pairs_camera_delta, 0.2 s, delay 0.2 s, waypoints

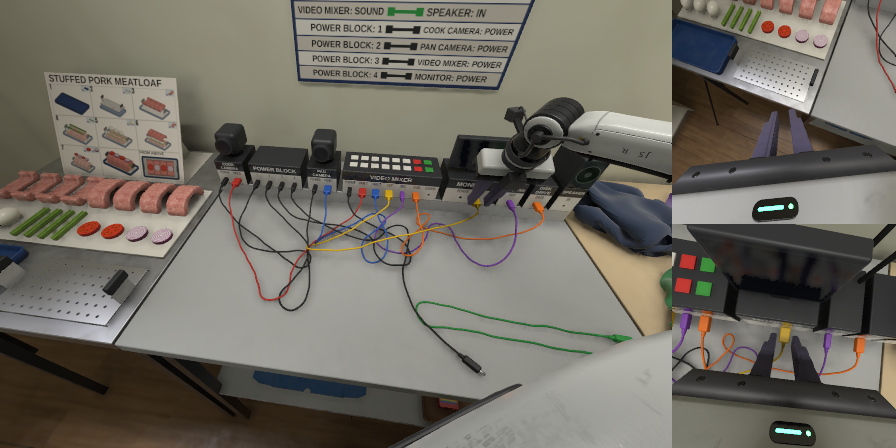R 357 -61 661, 5 38 92, 99 9 -10, 28. L -475 140 339, -18 28 94, 93 -26 26, 20. Base. Head -22 45. Camera 505, 0 -71 -71

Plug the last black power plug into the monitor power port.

R: position x=-46 y=+0 z=-63 rotation rx=+2.0 ry=-5.7 rz=-5.5 | L: position x=+0 y=+0 z=+0 | base forward=+0 left=+0 turn_left=+0.0 | head pan=+0.1 tilt=+0.0
